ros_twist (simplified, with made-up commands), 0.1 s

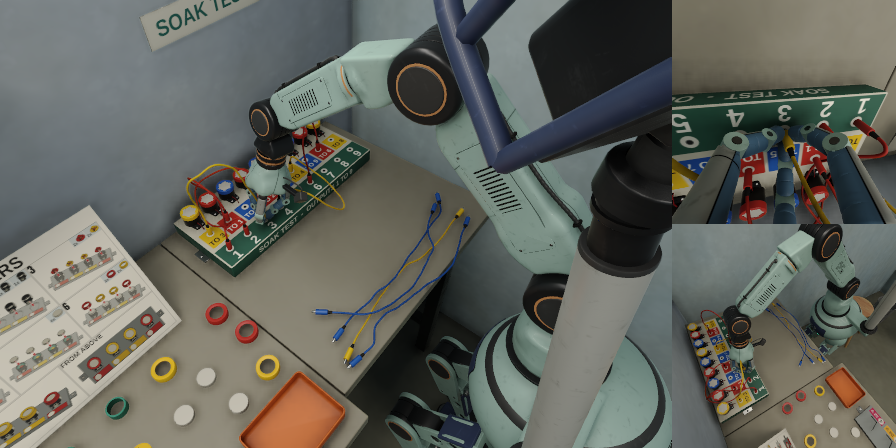R 554 97 52, 11 20 -97, 49 84 23, 5, tips 0 -8 145, 9 9 145, -9 7 145. Base. Camera -1 489 781, 43 -49 -76, -77 -64 -3

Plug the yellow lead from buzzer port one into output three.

twist: {linear: {x: -0.003, y: -0.003, z: 0.020}, angular: {x: -0.02, y: -0.02, z: 0.00}}
gripper: {position: 0.014}
thumb: {thumb_x: 0.000, thumb_y: 0.000, thumb_z: 0.000}
index: {index_x: 0.000, index_y: 0.000, index_z: 0.000}
middle: {middle_x: 0.000, middle_y: 0.000, middle_z: 0.000}
cmd_vel: {linear: {x: 0.000, y: 0.000}, angular: {z: 0.00}}
